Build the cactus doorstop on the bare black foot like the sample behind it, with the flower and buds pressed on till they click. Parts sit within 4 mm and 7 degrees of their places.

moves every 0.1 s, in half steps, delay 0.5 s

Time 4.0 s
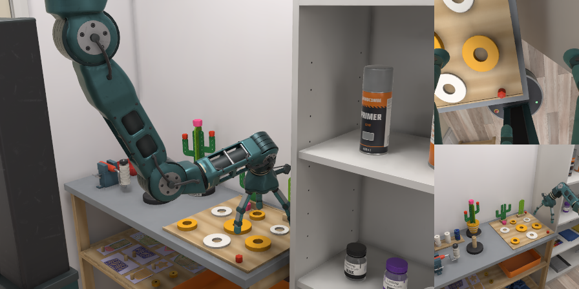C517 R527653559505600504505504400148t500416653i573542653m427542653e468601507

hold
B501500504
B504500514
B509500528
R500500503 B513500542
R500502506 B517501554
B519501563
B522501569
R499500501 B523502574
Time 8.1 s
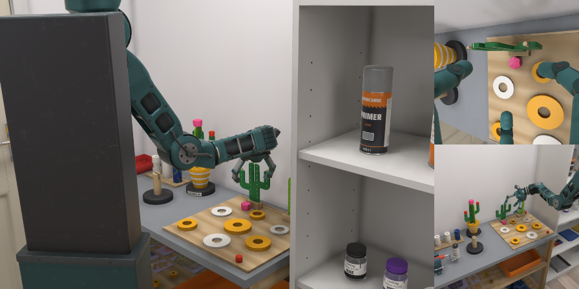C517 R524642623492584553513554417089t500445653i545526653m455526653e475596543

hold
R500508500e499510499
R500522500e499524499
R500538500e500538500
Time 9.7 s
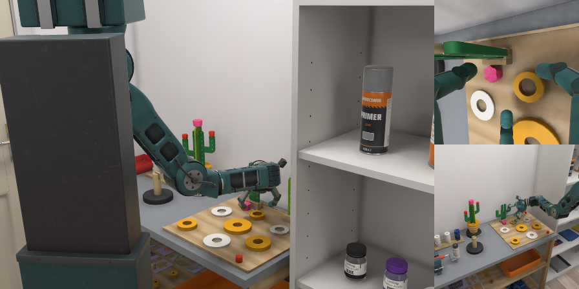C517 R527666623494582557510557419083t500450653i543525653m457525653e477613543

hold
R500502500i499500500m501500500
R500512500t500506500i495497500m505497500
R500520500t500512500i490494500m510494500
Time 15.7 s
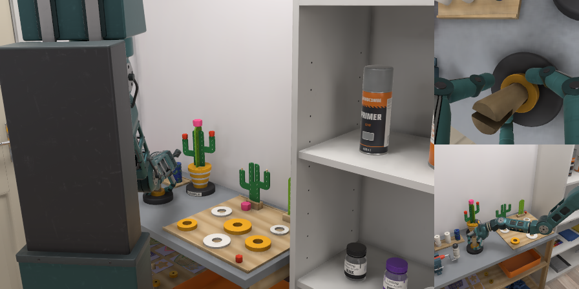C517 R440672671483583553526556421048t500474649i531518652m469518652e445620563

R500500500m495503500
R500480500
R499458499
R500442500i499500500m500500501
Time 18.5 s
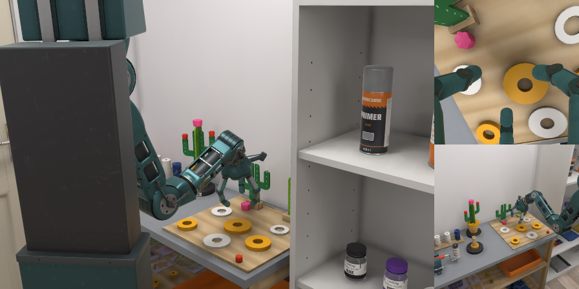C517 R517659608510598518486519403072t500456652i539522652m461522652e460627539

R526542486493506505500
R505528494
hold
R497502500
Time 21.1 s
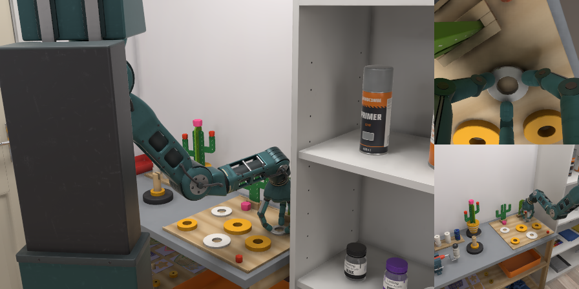C517 R543676595500600500470500405041t500475651i526515652m473515651e481617544

R500500500
R500482494
R497460489i488493495
R477446487501498499500
R452444491500494500500
R425450510500486500500
R411458535500482500500
R403468552499478501500
R405472559499478501500
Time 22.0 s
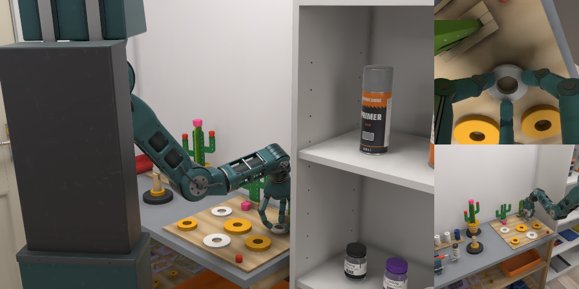C517 R542673594500600500470500405040t500475651i526515652m474515652e480618544

R406476563499478501500
R406478566501476501500
R406478569501476501500
R409480569499476501500
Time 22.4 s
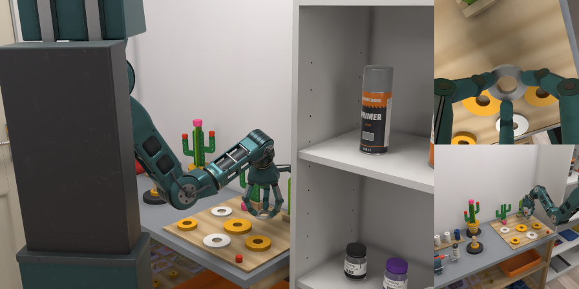C517 R528662596501600501478501402040t500475651i525515652m474515652e472622542

R412480571499476501500
R412482574501476501500
R412484574501476501500
R412484574501476501500
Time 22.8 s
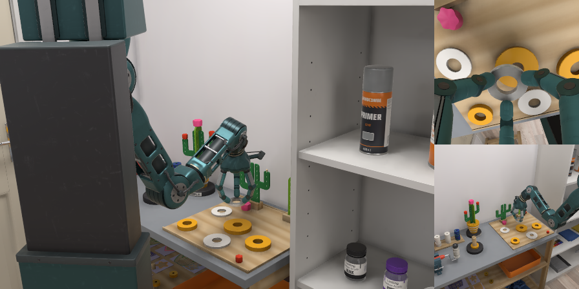C517 R508656609501600500495500400040t500475651i525515652m474515652e465624547

R414486576500476500500
R415486577500478500500
R415488577501478501500
R417490578501478501500
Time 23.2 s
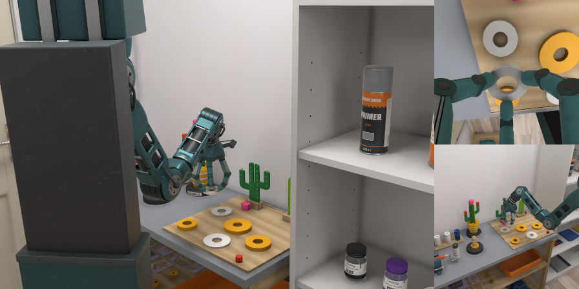C517 R489652624501600500513500401040t500475651i525515652m474515652e460622555

R417492578501478501500
R418494580503480500500
R421500579503482500500
R428508575500486500500
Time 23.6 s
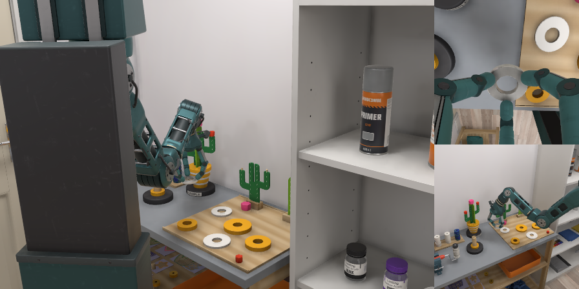C517 R470649640501600499530499405040t500475651i525515652m474515652e455617566

R450520554500492500500
R473526529
R492518512
R500506503
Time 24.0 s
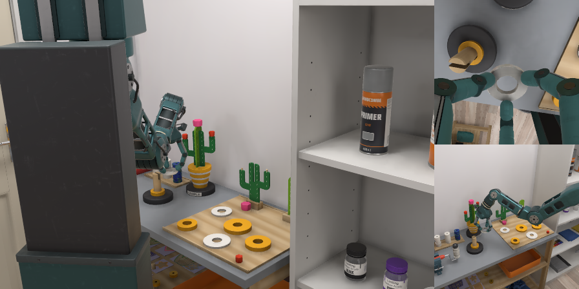C517 R452648657501600500545500410040t500475651i525515652m474515652e449608579

hold
hold
hold
hold
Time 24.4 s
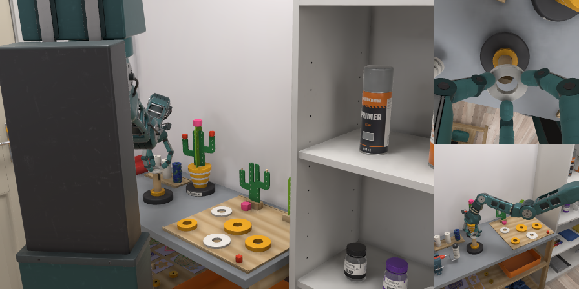C517 R441651669501600499551499414040t500475651i525515652m474515652e444598588

R500506500
R503514500499500501500
R501524501
R501534501
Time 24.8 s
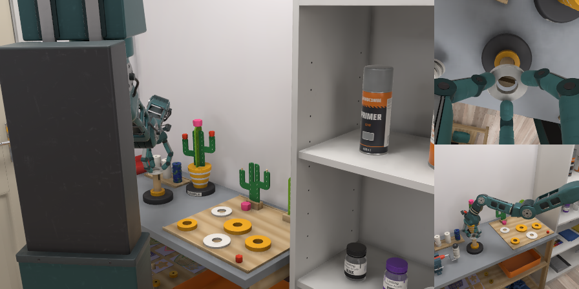C517 R441652669501600500550499414040t500475651i525515652m474515652e444598588

R500550500
R500562500
R500558500500500500500
R500546500
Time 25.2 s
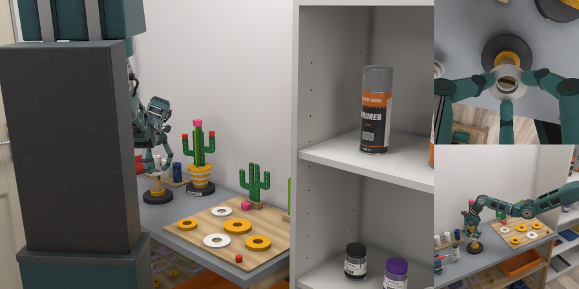C517 R441654669501600499550499414040t500475651i525515652m474515652e444597588

R500524500
R500508500
hold
hold
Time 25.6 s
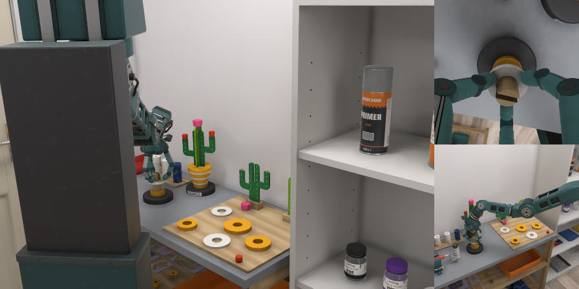C517 R441664669500600499550499414040t500475651i525515652m474515652e445596589

Ri489494495
Rt500498500i497498498m503498498
Rt500481502i512507501m488507501
Rt500470502i523513501m478513501
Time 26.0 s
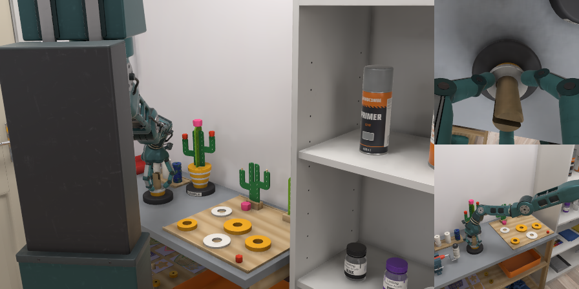C517 R441670669500600499550499414040t500475651i525515652m474515652e445592592

Rt500470501i524514501m477513501
Rt500483499i516509500
Rt500494499
hold
R500496500
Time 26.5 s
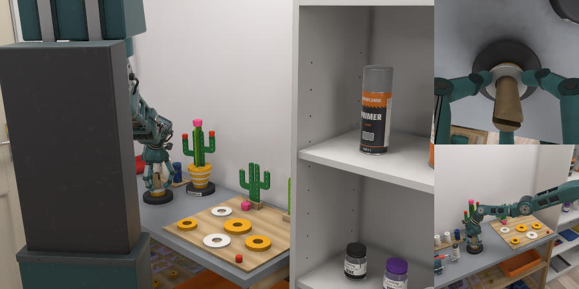C517 R441670669500600499550499414052t500465652i529517652m470517652e445592592

R500476500
R500454500
R504434498501494499500
R514426494503488500500t500501500
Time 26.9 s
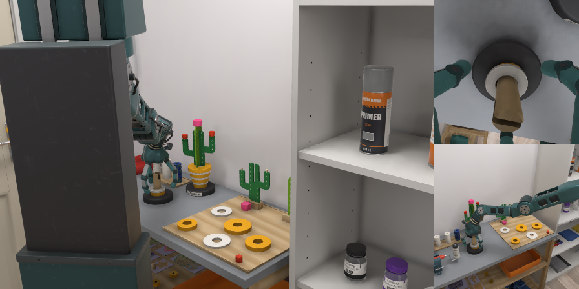C517 R441670669500600499550499414097t500442652i549528653m451528652e445593592

R538436486510480498500
R561452475515474495500
R572474460518470492500
R570492451518468492500
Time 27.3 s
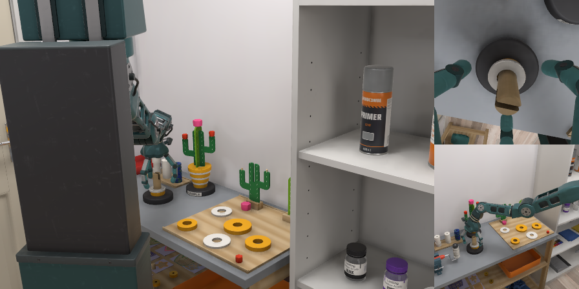C517 R441663669500600499551499414097t500442652i549528653m451528652e445595590

R561506442518466489500
R554512438518468487500
R546518433515468484500
R537522428513470482500
